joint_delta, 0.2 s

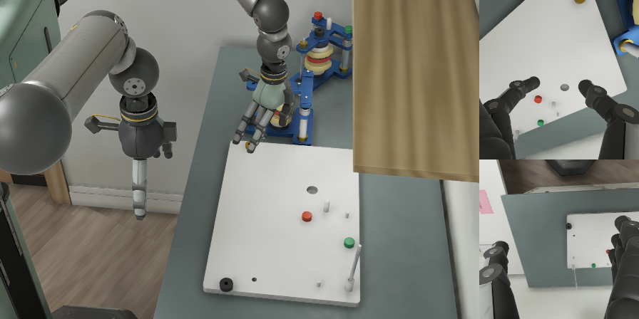R joints 132 37 -105 139 -72 30 103, 351 -134 378, 0 0 -100, 0 100 0, 126, tips 0 -75 145, 23 74 147, 0 74 147, -23 74 147. L joints 102 40 -121 95 -64 6 15, 558 259 171, 2 -1 -100, 63 78 0, 48, tips 0 34 144, 23 -102 129, 0 -32 146, -23 -102 129. Torso joints 896. Base. Camera 585 -939 1223, -6 72 -70, 100 9 0

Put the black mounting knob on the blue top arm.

R500500500500500500499500 L480463509527528478444501t500501500i500500501m500500500r500500500 B500500500
